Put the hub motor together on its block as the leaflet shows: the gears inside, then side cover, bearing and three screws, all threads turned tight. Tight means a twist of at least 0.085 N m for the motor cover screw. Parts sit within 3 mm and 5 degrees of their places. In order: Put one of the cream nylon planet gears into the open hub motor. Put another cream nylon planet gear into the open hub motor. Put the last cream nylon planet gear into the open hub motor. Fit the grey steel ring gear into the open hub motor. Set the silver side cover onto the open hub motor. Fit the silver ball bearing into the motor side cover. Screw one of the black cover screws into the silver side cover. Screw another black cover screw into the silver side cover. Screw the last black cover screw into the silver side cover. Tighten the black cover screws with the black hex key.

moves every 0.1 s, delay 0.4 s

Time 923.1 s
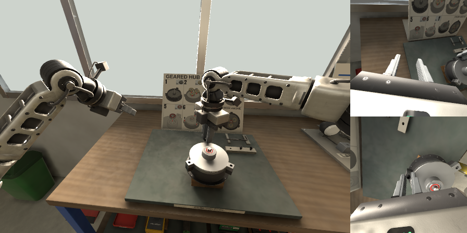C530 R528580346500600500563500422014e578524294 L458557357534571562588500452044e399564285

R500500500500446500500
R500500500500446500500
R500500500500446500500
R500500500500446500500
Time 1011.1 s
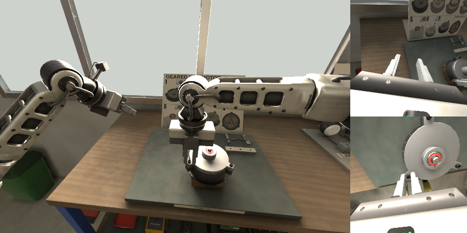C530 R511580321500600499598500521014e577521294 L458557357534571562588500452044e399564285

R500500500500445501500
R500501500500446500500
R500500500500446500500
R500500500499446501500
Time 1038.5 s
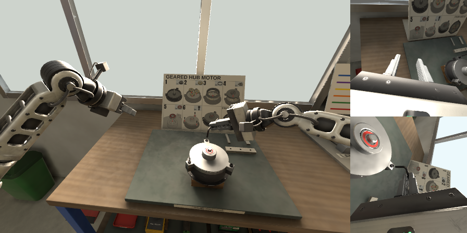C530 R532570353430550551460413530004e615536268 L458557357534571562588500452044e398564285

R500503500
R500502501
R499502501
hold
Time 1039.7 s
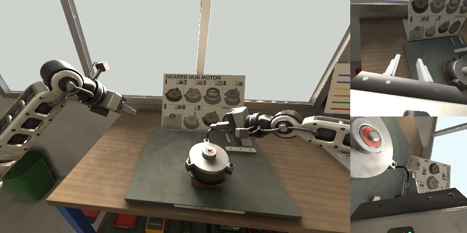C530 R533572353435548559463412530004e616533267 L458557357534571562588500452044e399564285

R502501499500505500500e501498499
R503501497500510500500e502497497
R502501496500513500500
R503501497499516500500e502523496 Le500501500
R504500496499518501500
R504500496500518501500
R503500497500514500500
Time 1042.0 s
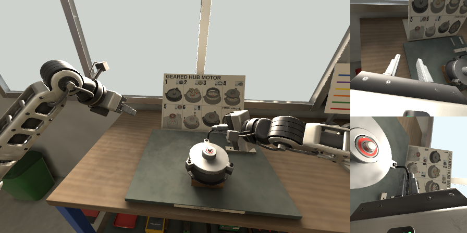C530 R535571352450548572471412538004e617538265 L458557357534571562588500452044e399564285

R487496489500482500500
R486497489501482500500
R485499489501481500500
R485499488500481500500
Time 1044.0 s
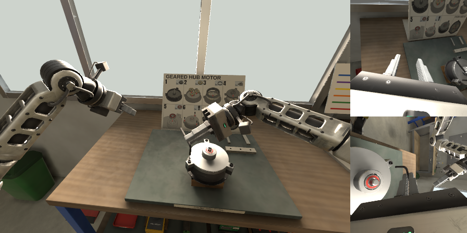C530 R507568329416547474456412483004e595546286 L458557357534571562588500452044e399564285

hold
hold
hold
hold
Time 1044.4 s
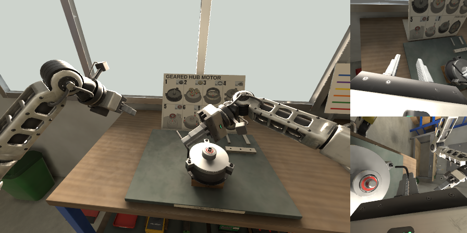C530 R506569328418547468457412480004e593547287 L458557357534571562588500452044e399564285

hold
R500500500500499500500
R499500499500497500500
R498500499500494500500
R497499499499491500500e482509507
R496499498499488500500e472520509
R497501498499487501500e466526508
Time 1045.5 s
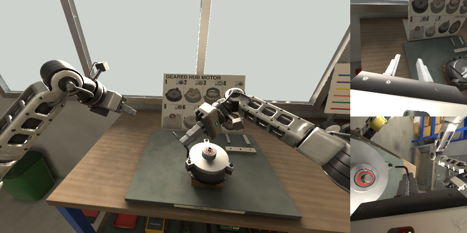C530 R505569328425546453462411473004e581554291 L458557357534571562588500452044e399564285

Re495503500
hold
hold
hold
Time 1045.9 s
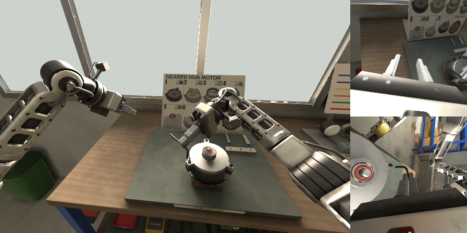C530 R504570327429545446465411471004e571560292 L458557357534571562588500452044e399564285

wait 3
R501499500500499499500
R501499499
R502500498501498498500
R503500498501497497500e495498502
R502500499500497497500
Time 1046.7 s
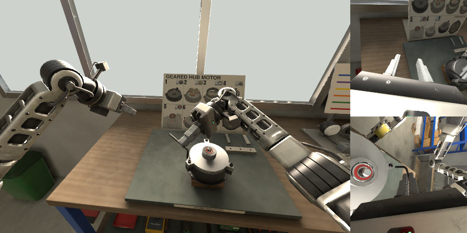C530 R504569327430546446465411471004e571559292 L458557357534571562588500452044e399564285

R500500499
R500500499500499499500
hold
hold
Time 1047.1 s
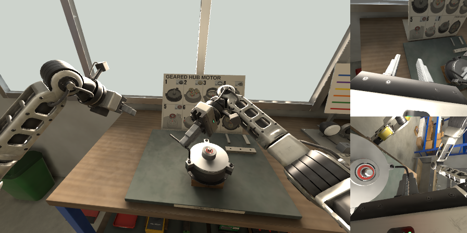C530 R505569326433549443463413469004e569559293 L458557357534571562588500452044e399564285

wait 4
R501503500500501500500
R501506500
R501506500500501501500e499508497
R500504500e497508498
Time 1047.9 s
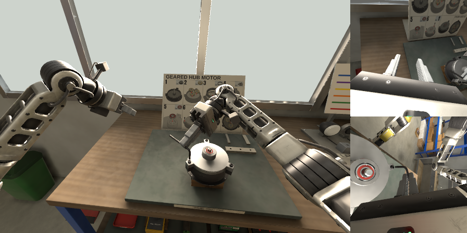C530 R505569326434549443462413468004e569558293 L458557357534571562588500452044e399564285

R499502499e497505499
R499501500
R499501500
R500502500
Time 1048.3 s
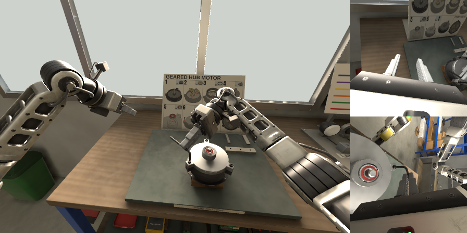C530 R505572326433549444463413469004e569561292 L458557357534571562588500452044e399564285

hold
R500501500
Re498503499
hold
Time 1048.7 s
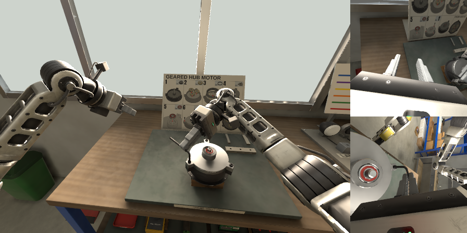C530 R505572326433549444463413469004e568562292 L458557357534571562588500452044e399564285

R500500500
hold
hold
R501500501500506500500
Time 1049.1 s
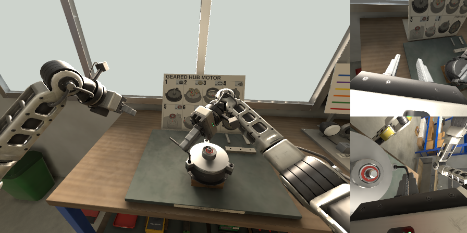C530 R505573326433549444463413469004e568562292 L458557357534571562588500452044e399564285

R502500502500512500500
R503501503501516500500
R504501503500517500500
R504501503500518500500
R504501502499517500500
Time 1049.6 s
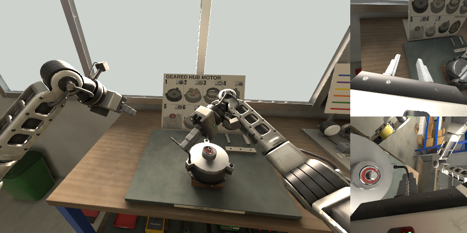C530 R506572327427549453459413473004e572565290 L459557357534571562588500452044e399564285

R504501502499513499500
R503501501499507499500
R501501500499498499500
R499501499499490499500
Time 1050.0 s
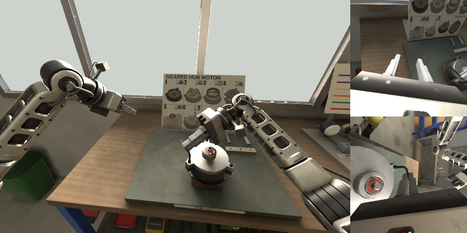C530 R507572328417548472454413483004e581572283 L458557357534571562588500452044e399564285

R498501498499488499500
R499500498500490500500
R500500499500494500500
R500500499
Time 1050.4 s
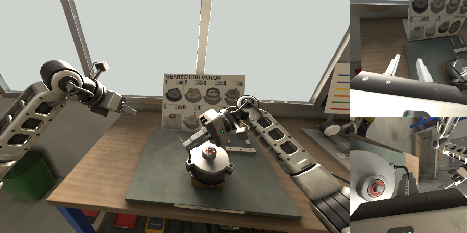C530 R507573328418549469455413482004e580572283 L458557357534571562588500452044e399564285

hold
hold
R501495499
R501490499500501500500
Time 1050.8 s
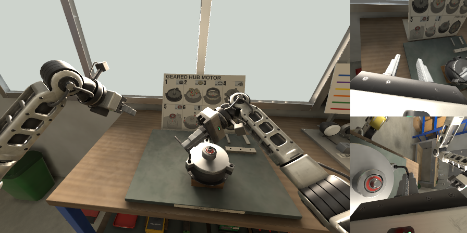C530 R506573327422549462456413478004e577569286 L458557357534571562588500452044e399564285

R505486499500504500500
R509485500500508500500
R515488499500513500500
R520492498500516500500
R523495498501517500500
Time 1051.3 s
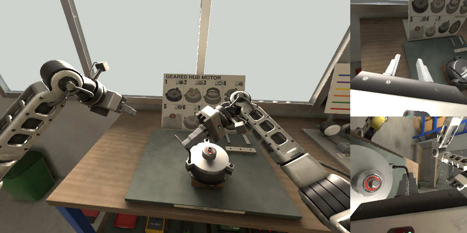C530 R507570327421549463456413479004e579568286 L458557357534571562588500452044e399564285

R523497499501518500500
R523499498500518500500e524511474
R524500498500518500500
R524501499501518500500
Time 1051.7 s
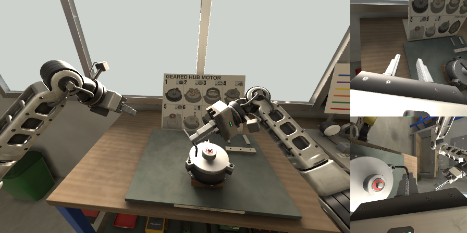C530 R514565326415550480452413488004e590572278 L458557357534571562588500452044e399564285

R523502499501518500500
R523503498500517500500
R523504498500517500500
R523505498500518500500
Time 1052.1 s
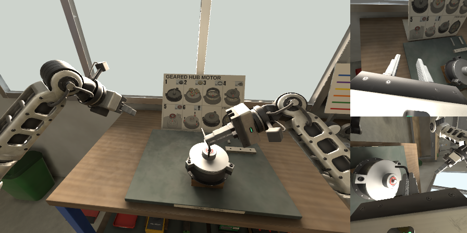C530 R525565326413550505450413501004e601575266 L458557357534571562588500452044e399564285

R522506499501518500500
R518506499501514500500
R514505499500511500500
R510505499500508500500
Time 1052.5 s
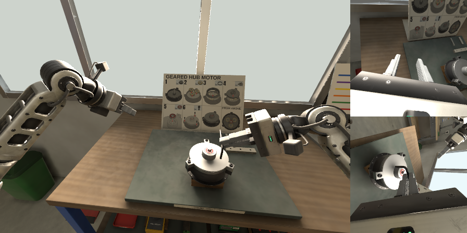C530 R537567325419550532453413516004e610576253 L458557357534571562588500452044e399564285

R505505500500504500500
R502503500500502499500
hold
R500500500500500500500
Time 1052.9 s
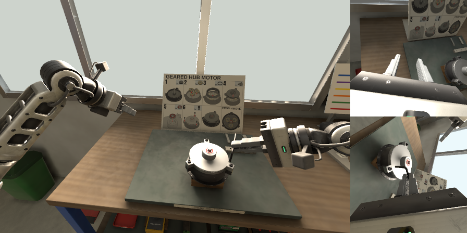C530 R543569325426550546456413523004e614575243 L458557357534571562588500452044e399564285

hold
hold
hold
hold
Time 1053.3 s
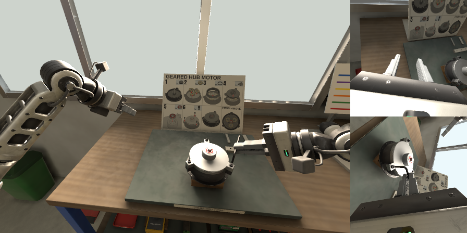C530 R544570324428550548456413525004e615575242 L458557357534571562588500452044e399564285

R500502500499500500500
R500504500498499500500
R500505500
R500504500
hold
R499501501
R499501501
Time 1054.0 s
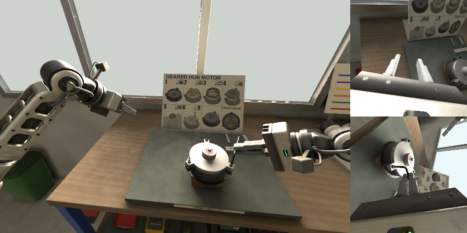C530 R544571325427551546456414526004e614576243 L458557357534571562588500452044e399564285

R500501501
R500502500
hold
hold
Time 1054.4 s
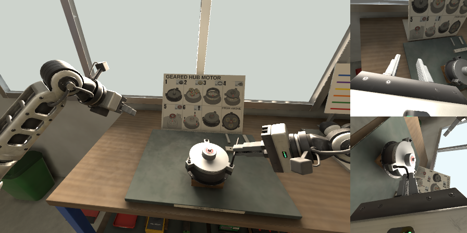C530 R543572325427551546456414526004e614576242 L458557357534571562588500452044e399564285

hold
hold
hold
hold
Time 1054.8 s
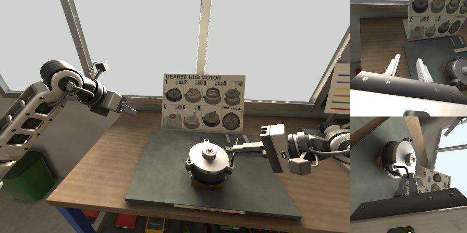C530 R543572325427551546456414526004e614576242 L458557357534571562588500452044e399564285

R502500499500506500500
R503501499500513500500
R504501498500516500500
R504501498500517500500
R503501498500517500500
R503501497499517500500
R503501498499513500500
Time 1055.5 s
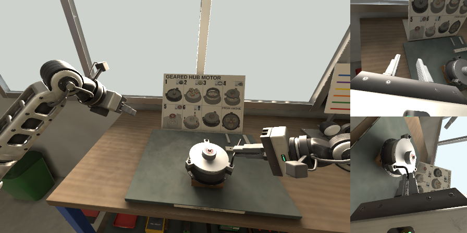C530 R545573324436551557461414532004e616576238 L458557357534571562588500452044e399564285

hold
R500501501499497501500
R499501502499491501500
R498501502499489500500
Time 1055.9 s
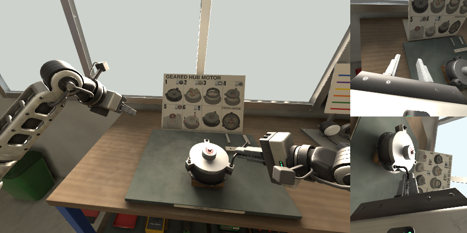C530 R546573323451550571468414539004e615577236 L458557357534571562588500452044e399564285

R498500501500491499500
R499500500501495499500
R500500500
hold
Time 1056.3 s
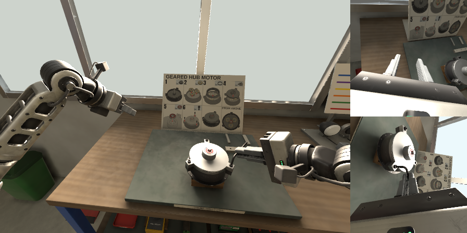C530 R545573324443551565465414537004e616575236 L458557357534571562588500452044e399564285

hold
R500495500
R500490501
R498488505
R495490511
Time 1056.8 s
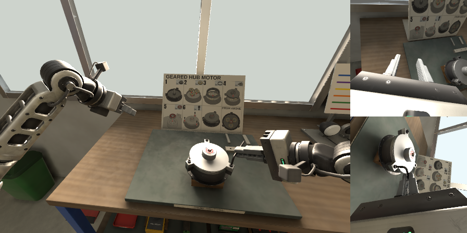C530 R545573324440551563463414535004e617575237 L458557357534571562588500452044e399564285

R490492523500499500500
R485494533
R481497540501499499500
R480500542501499499500
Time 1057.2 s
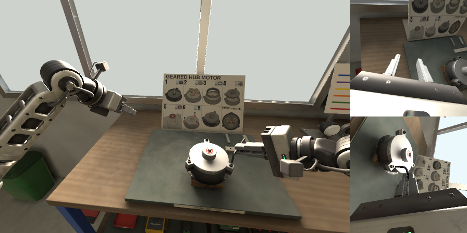C530 R544569326441551562463414535004e616574242 L458557357534571562588500452044e399564285

R482503537501499499500e475504532
R487505528e479503522
R492506517
R496505509500499500500
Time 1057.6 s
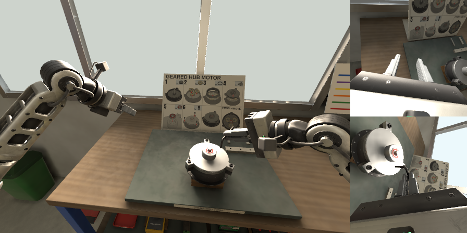C530 R537567341440551561462414534004e606576259 L458557357534571562588500452044e399564285

R499504504
hold
hold
hold
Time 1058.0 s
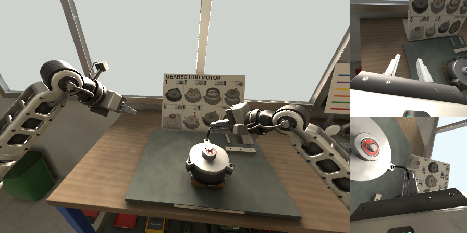C530 R532569351440551561460414533004e599577266 L458557357534571562588500452044e399564285

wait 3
R501502499503500501500
R502504499505501502500
R502504500
R501504500
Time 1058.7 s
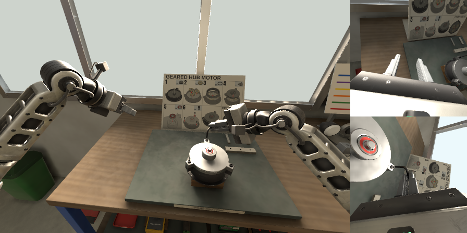C530 R532570352439552560460414533004e599577266 L458557357534571562588500452044e399564285

R500503501
hold
R499501501
R499502501
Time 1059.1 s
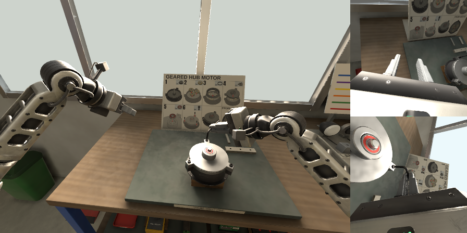C530 R532571352439548563462412529004e600579263 L458557357534571562588500452044e399564285

hold
R500502500
hold
R500502500
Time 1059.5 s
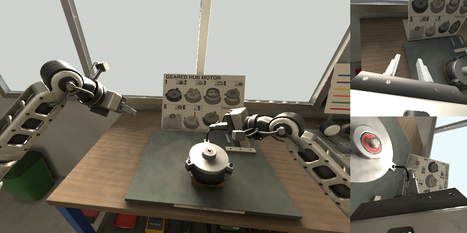C530 R532572352439548563462412530004e600579263 L458557357534571562588500452044e399564285

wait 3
R500499501
R500496501
R500494501
R500494500
hold
hold
